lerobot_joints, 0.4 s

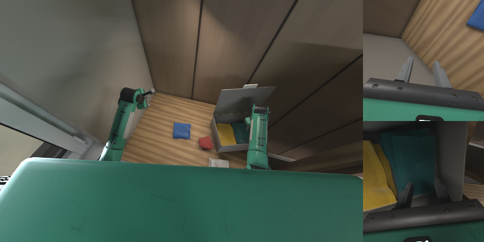R joints 17 10 13 77 -7 -91 -25, 572 -476 936, 3 -24 -97, 15 -96 24, 44. L joints 15 15 -10 107 15 -83 -63, 635 250 1106, 57 -8 -82, -80 -24 -54, 42. Torso joints 926. Base. Head 3 58. Camera 125 3 1703, 53 3 -85, 5 -100 0
{"right_j1.pos": 17.5, "right_j2.pos": 10.4, "right_j3.pos": 13.4, "right_j4.pos": 77.1, "right_j5.pos": -7.1, "right_j6.pos": -91.1, "right_j7.pos": -24.7, "right_grip.pos": 40, "left_j1.pos": 14.8, "left_j2.pos": 14.8, "left_j3.pos": -9.8, "left_j4.pos": 107.3, "left_j5.pos": 14.6, "left_j6.pos": -83.3, "left_j7.pos": -63.2, "left_grip.pos": 38, "t1.pos": 926.4, "forward.pos": 0.0, "left.pos": 0.0, "turn_left.pos": 0.0, "pan.pos": 3.0, "tilt.pos": 58.0}

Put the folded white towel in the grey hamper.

{"right_j1.pos": 17.6, "right_j2.pos": 10.4, "right_j3.pos": 14.1, "right_j4.pos": 79.1, "right_j5.pos": -6.1, "right_j6.pos": -93.6, "right_j7.pos": -25.2, "right_grip.pos": 40, "left_j1.pos": 14.8, "left_j2.pos": 14.8, "left_j3.pos": -9.8, "left_j4.pos": 107.3, "left_j5.pos": 14.6, "left_j6.pos": -83.3, "left_j7.pos": -63.2, "left_grip.pos": 38, "t1.pos": 926.4, "forward.pos": 0.0, "left.pos": 0.0, "turn_left.pos": 0.0, "pan.pos": 2.8, "tilt.pos": 57.9}
